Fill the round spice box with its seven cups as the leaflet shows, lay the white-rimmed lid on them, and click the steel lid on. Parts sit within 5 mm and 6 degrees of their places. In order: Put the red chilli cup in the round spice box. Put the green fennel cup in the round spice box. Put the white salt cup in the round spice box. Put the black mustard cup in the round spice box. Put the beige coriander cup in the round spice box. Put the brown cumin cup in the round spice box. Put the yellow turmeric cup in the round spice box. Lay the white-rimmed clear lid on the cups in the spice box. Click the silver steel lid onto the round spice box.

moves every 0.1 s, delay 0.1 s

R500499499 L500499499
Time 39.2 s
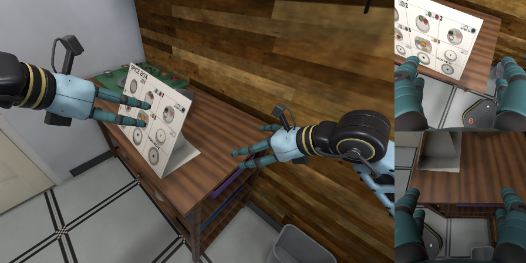C541 R538584331450567555572496569112t519434631i519566631m481566631r481434631e612591259 L457552327539566564588493454111t519566631i519434631m481434631r481566631e385565264 E493541

E509500
E533500
R500500499 E567501
E600501
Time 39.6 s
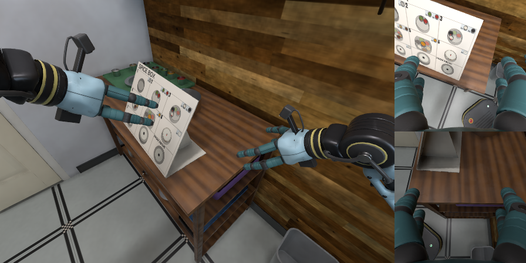C541 R549584326457567560579496561112t519434631i519566631m481566631r481434631e615591247 L468551331546566559583492445111t519566631i519434631m481434631r481566631e389565277 E500541

E624502
E634502
L499500499 E629501
E607501
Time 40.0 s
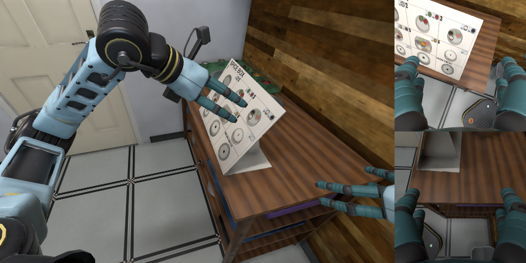C542 R592584287494567574599496512112t519434631i519566631m481566631r481434631e608591185 L525551333570566528543492410111t519566631i519434631m481434631r481566631e430565326 E530542

L499500499 E573501
hold
hold
hold
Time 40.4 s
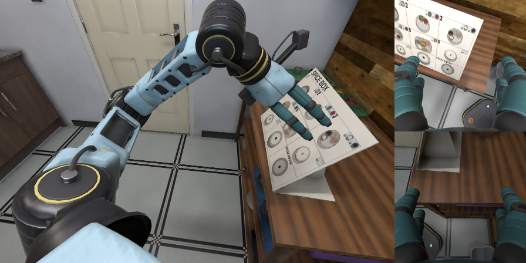C542 R603584263512567573599496487112t519434631i519566631m481566631r481434631e594591160 L550551324574566510519492402111t519566631i519434631m481434631r481566631e456565341 E545542

hold
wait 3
B500501499
B500504496
B500509492
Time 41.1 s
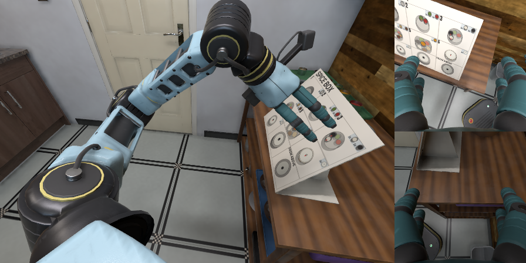C542 R604584262512567573599496487112t519434631i519566631m481566631r481434631e593591160 L551551323574566509519493402111t519566631i519434631m481434631r481566631e456565341 E545542

B501514488
B501518484
B501522479
B501527475
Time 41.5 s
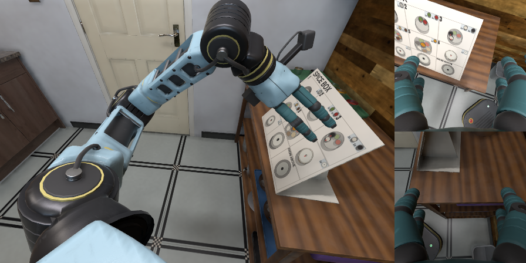C542 R604584262512567573599496487112t519434631i519566631m481566631r481434631e592591160 L551551323574566509519493402111t519566631i519434631m481434631r481566631e457565342 E545542

B502531472
B502535468
B503539464
B503543460
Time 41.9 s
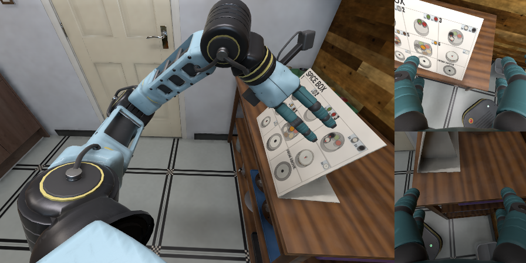C542 R604584262512567573599496487112t519434631i519566631m481566631r481434631e591591160 L551551323574566509519493402111t519566631i519434631m481434631r481566631e457565343 E545542

B503546457
B503550454
B504554451
B505557448
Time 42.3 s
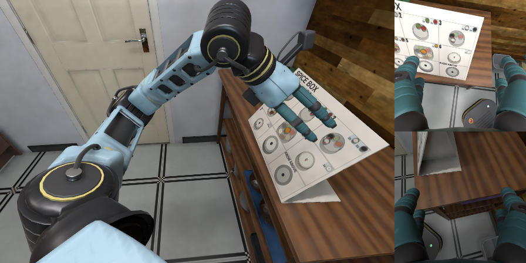C542 R604584262512567573599496487112t519434631i519566631m481566631r481434631e590591160 L551551323574566509519493402111t519566631i519434631m481434631r481566631e457565344 E545542

B505559446
B505562443
B506565440
B506567438
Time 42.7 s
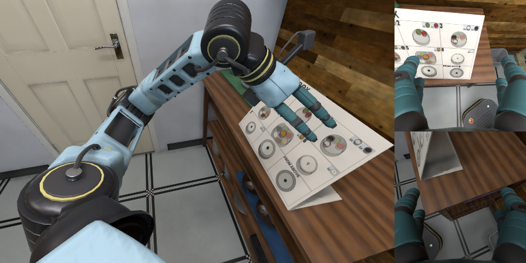C542 R604584262512567573599496487112t519434631i519566631m481566631r481434631e590591160 L551551323574566509519493402111t519566631i519434631m481434631r481566631e457565345 E545542

B506569436
B506571435
B507573433
B507574432
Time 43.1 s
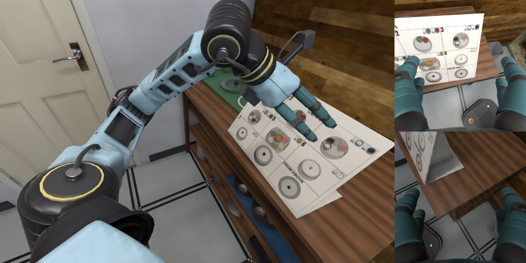C542 R604584262512567573599496487112t519434631i519566631m481566631r481434631e590591160 L551551323574566509519493402111t519566631i519434631m481434631r481566631e457565345 E545542

B507575430
B507576430
B508577429
B508577429
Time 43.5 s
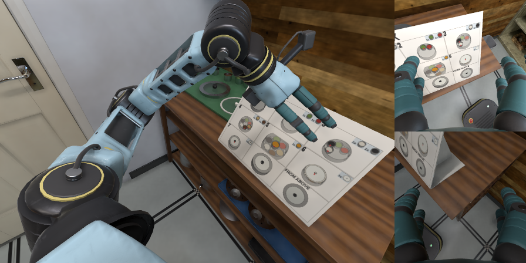C542 R604584262512567573599496487112t519434631i519566631m481566631r481434631e589591160 L551551323574566509519493402111t519566631i519434631m481434631r481566631e457565345 E545542

B507577429
B507577430
B507576430
B507575430
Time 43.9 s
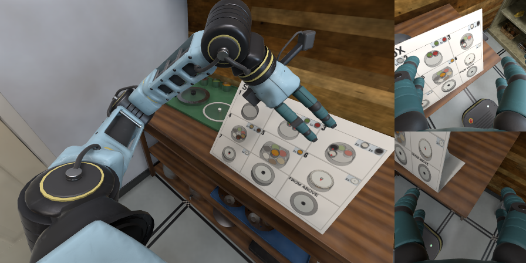C542 R604584262512567573599496487112t519434631i519566631m481566631r481434631e590591160 L551551323574566509519493402111t519566631i519434631m481434631r481566631e457565345 E545542

B507574431
B507573433
B507572434
B506570436
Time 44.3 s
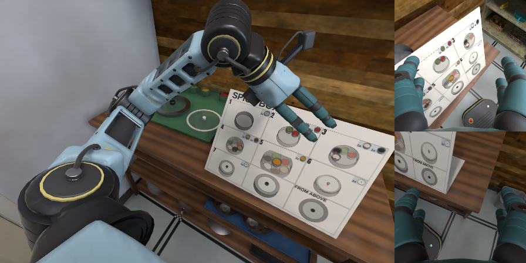C542 R604584262512567573599496487112t519434631i519566631m481566631r481434631e590591160 L551551323574566509519492402111t519566631i519434631m481434631r481566631e457565345 E545542

B506568438
B506566440
B505563442
B505560444
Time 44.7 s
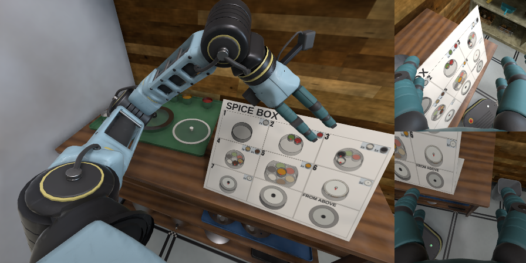C542 R604584262512567573599496487112t519434631i519566631m481566631r481434631e590591160 L551551323574566509519492402111t519566631i519434631m481434631r481566631e457565344 E545542

B505557447
B504554450
B503551453
B503548456
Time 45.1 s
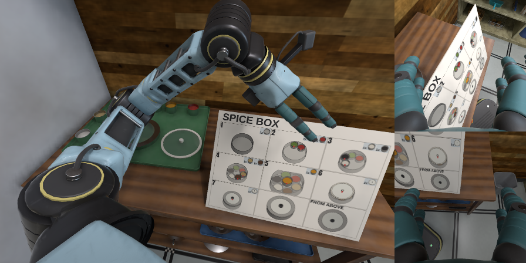C542 R604584262512567573599496487112t519434631i519566631m481566631r481434631e591591159 L551551323574566509519492402111t519566631i519434631m481434631r481566631e457565343 E545542

B503544460
B503540463
B503536467
B502532471
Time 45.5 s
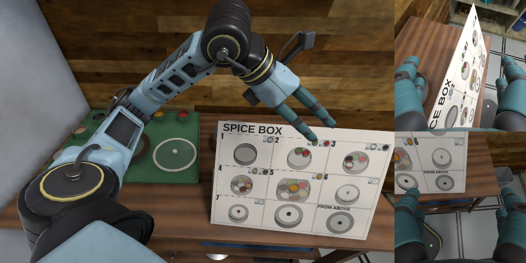C542 R604584262512567573599496487112t519434631i519566631m481566631r481434631e592591159 L551551323575566509519492402111t519566631i519434631m481434631r481566631e457565342 E545542

B501528475
B501524478
B501519482
B501514486
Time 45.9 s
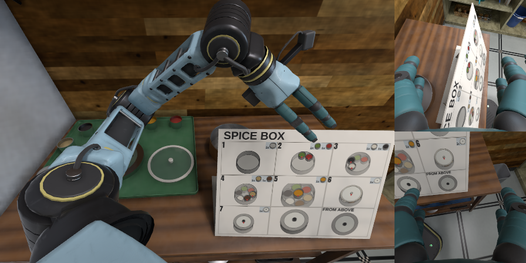C542 R604584262512567573599496487112t519434631i519566631m481566631r481434631e593591159 L551551323575566509519492402111t519566631i519434631m481434631r481566631e457565342 E545542

B501510491
B500506495
hold
hold
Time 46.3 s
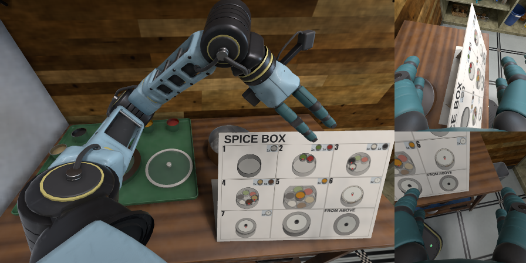C542 R604584262512567573599496487112t519434631i519566631m481566631r481434631e594591159 L551551323574566509519492402111t519566631i519434631m481434631r481566631e457565340 E545542

hold
hold
hold
hold
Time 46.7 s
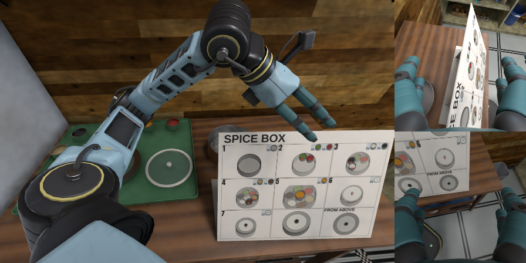C542 R604584262512567573599496487112t519434631i519566631m481566631r481434631e594591159 L551551323574566509519493402111t519566631i519434631m481434631r481566631e456565341 E545542

hold
L493503512500500502500t500495500i500505500m500505500r500495500
L486507527500501505500t500488500i500512500m500512500r500488500
L478512545499501508500t500488500i500512500m500512500r500488500
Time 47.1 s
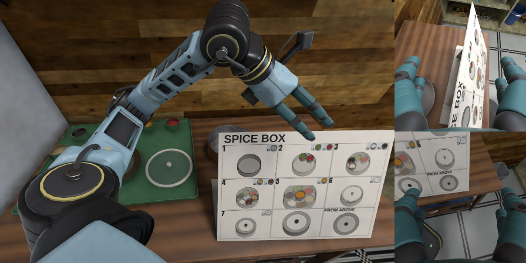C542 R604584262512567573599496487112t519434631i519566631m481566631r481434631e593591160 L549552327573568509519493402106t519561631i519438631m481438631r481562631e454565341 E545542

L472515555499502509500t500489500i500511500m500511500r500489500
L468518561499501510500t500489500i500511500m500511500r500489500
L465518562500501510500t500489500i500511500m500511500r500489500
L463518562500501511500t500498500i500504500m500504500r500496500
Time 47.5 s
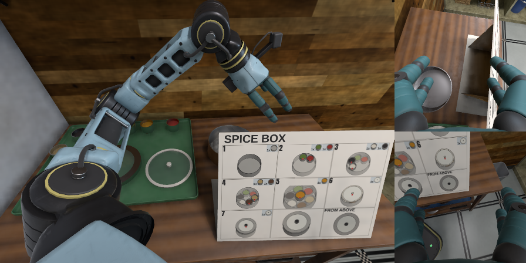C542 R604584262512567573599496487112t519434631i519566631m481566631r481434631e594591159 L540558345566575507518493402078t519546631i519452631m481452631r481548631e444565339 E545542

L462519561500501511500t500488500i500519500m500519500r500481500
L460519559500502512500t500498500i500502500m500502500r500498500
L458520557500502512500t500487499i500518499m500518499r500482499
L455519555500502513500t500503499i500496499m500496499r500504499
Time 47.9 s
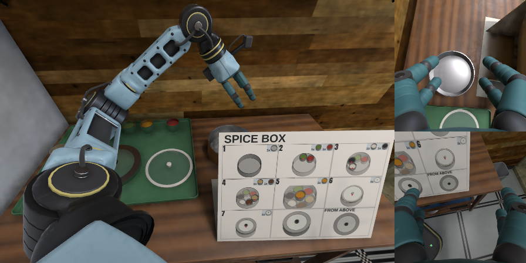C542 R604584262512567573599496487112t519434631i519566631m481566631r481434631e594591159 L527564365556583504516495401061t519539631i519462632m481462632r481538632e439563338 E545542

L452519553500501514500
L449520549500501514500t500506500
L447520546500502515500
L443520541500502515500
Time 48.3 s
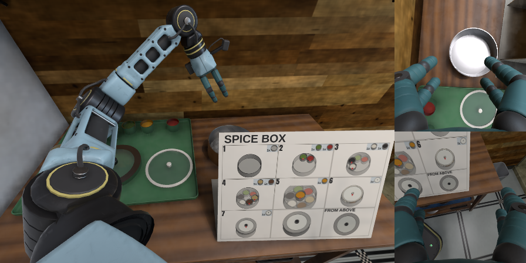C542 R604584262512567573599496487112t519434631i519566631m481566631r481434631e594591159 L511571382544590503514496401067t519542631i519459631m481459631r481541631e438561337 E545542

L441521538500502515500
L441525534500502515500
L442531531501502514500
L447539528501502515500
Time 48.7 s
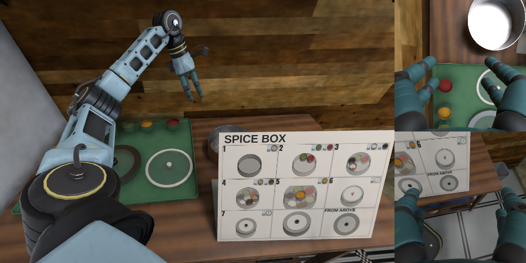C542 R604584262512567573599496487112t519434631i519566631m481566631r481434631e594591159 L492579394530596501512497401068t519542631i519458631m481458631r481542631e436560337 E545542

L453548524501503515500
L464556519500503516500
L475561513500503515500
L486555507501502513500
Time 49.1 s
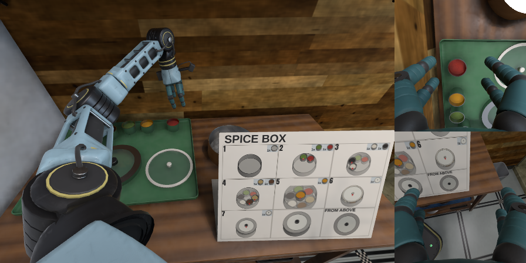C542 R604584262512567573599496487112t519434631i519566631m481566631r481434631e594591159 L478597401514599500509498400068t519542631i519458631m481458631r481542631e436562336 E545542

L493543503501502510500
L498526500
hold
hold
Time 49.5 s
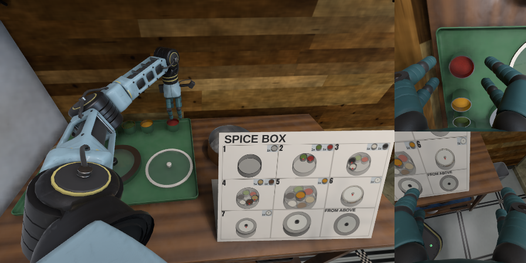C542 R604584262512567573599496487112t519434631i519566631m481566631r481434631e594591159 L476608402505600500507499400068t519542631i519458631m481458631r481542631e436565336 E545542

hold
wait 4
L499498498
hold
hold
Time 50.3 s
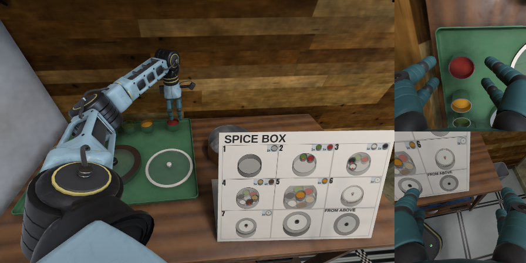C542 R604584262512567573599496487112t519434631i519566631m481566631r481434631e594591159 L476608402505600500507500400068t519542631i519458631m481458631r481542631e436565336 E545542

hold
L500508498
L500518497
L499525497
L499526497
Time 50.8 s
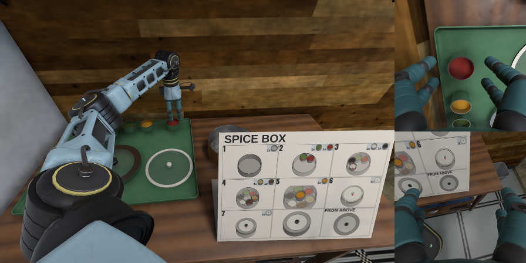C542 R604584262512567573599496487112t519434631i519566631m481566631r481434631e594591159 L476612402505600500507500400068t519542631i519458631m481458631r481542631e435566336 E545542

L499524498
L499520498
L500513499
hold
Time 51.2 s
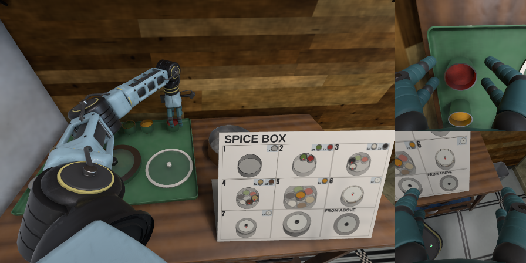C542 R604584262512567573599496487112t519434631i519566631m481566631r481434631e594591159 L476619402505600500507500400068t519542631i519458631m481458631r481542631e435567335 E545542

hold
hold
hold
L499500499t500488500i500512500m500512500r500488500
Lt500493500i500511500m500511500r500489500
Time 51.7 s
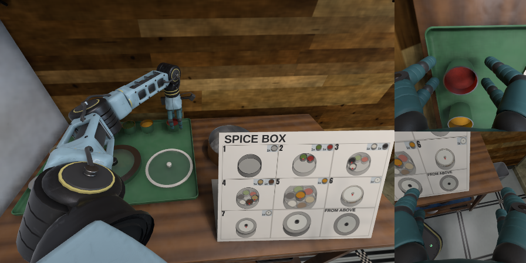C542 R604584262512567573599496487112t519434631i519566631m481566631r481434631e594591159 L476621402505600500507500400067t519542631i519458631m481458631r481542631e435568335 E545542

Lt500496500i500504500m500504500r500496500
Lt500495500i500505500m500499500
Lt500490499i500514498m500515498r500485498
Lt500480495i500529492m500531492r500469492
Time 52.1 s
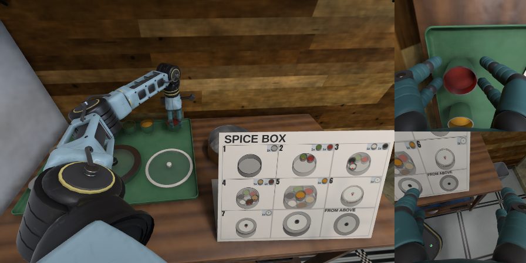C542 R604584262512567573599496487112t519434631i519566631m481566631r481434631e594591159 L476621402505600500507500400049t519533631i519467631m481464631r481536631e435568335 E545542

Lt500475491i500538484m500542484r500458484
Lt500505501i500492502m500504500r500496500
L500491498500499500500t500517504i500477506m500501500r500499500
L500476498500497500500
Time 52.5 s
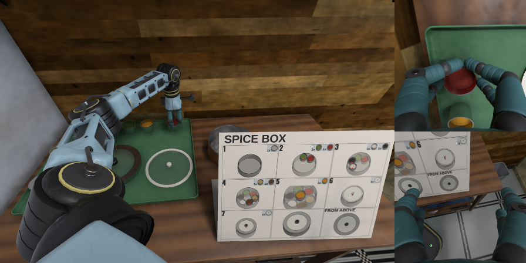C542 R604584262512567573599496487112t519434631i519566631m481566631r481434631e594591159 L476621402505600500507500400013t519519628i519490626m481466631r481534631e435568335 E545542

L503461497501492500500r500497500
L508449493501486500500m500504500
L517449484500480500500r500496500
L527456474500476500500r500495500
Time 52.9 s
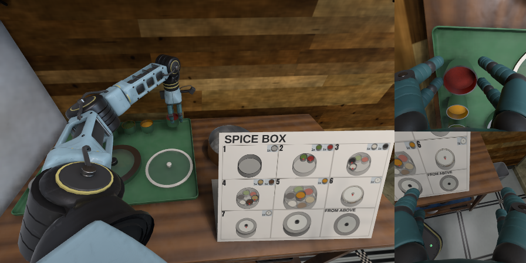C542 R604584262512567573599496487112t519434631i519566631m481566631r481434631e594591159 L477609401505600502517501401048t519533631i519468631m481465631r481535631e435564335 E545542

L537469464499475500500m500505499r500495499
L545481457499475500500
L553491455499475500500m500506499r500494499
L560496458500475499500
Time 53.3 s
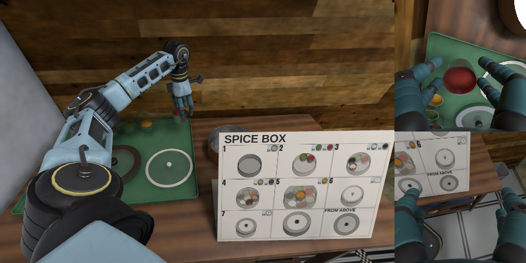C542 R604584262512567573599496487112t519434631i519566631m481566631r481434631e594591159 L489599390504600503544501410049t519533631i519468631m481465631r481535631e436564336 E545542

L565499466500474499500m500506499
L570499476499474499500m500507499r500493499e550510511
L572499487499476499500e561505511
L574499497500478500500r500492499
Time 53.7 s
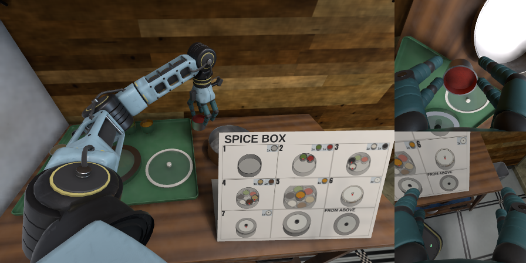C542 R604584262512567573599496487112t519434631i519566631m481566631r481434631e594591159 L511599380504600504568500427049t519533631i519468631m481466631r481535631e450568339 E545542

L572501503500480500500m500507499
L569504507501479500500m500508499r500492499
L555507506501481499500
L536509505502483499500r500491499
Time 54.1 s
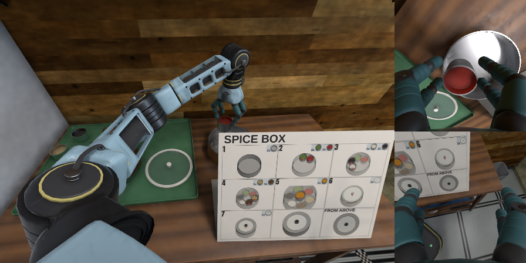C542 R603584262512567573599496487112t519434631i519566631m481566631r481434631e593591159 L534599381502600503584500445049t519533631i519468631m481466631r481535631e473566339 E545542

L518508502502488499500m500509499
Lr500490499
hold
hold
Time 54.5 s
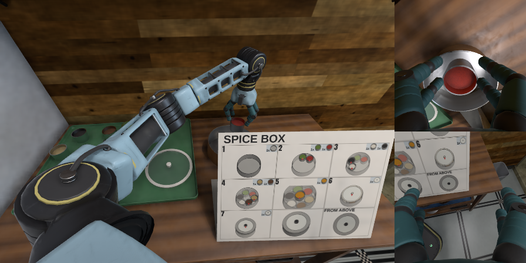C542 R603584262512567573599496487112t519434631i519566631m481566631r481434631e593591159 L541602382502600505590500456049t519533631i519468631m481466631r481534631e477566339 E545542

L499500500500500500500m500510499r500490499
hold
Lr500489499
Lm500511499
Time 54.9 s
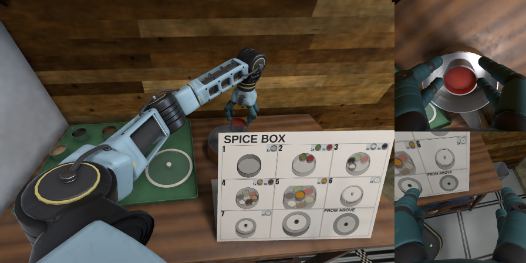C542 R603584262512567573599496487112t519434631i519566631m481566631r481434631e593591159 L541602382502600505590500457049t519533631i519468631m481466631r481534631e477566339 E545542

hold
Lr500489498
Lm500512498
L498499499r500488498
hold
Lm500513498
hold
Lr500487498
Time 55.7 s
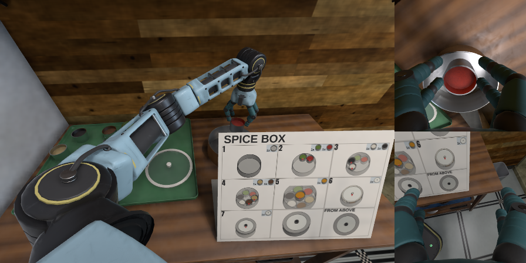C542 R603584262512567573599496487112t519434631i519566631m481566631r481434631e593591159 L540602382502600505590500457049t519533631i519468631m481466631r481534631e477566339 E545542

hold
L499501500m500514498
L500509500
L501519500r500487497
L501526500m500514497r500486497
L501528501m500515497
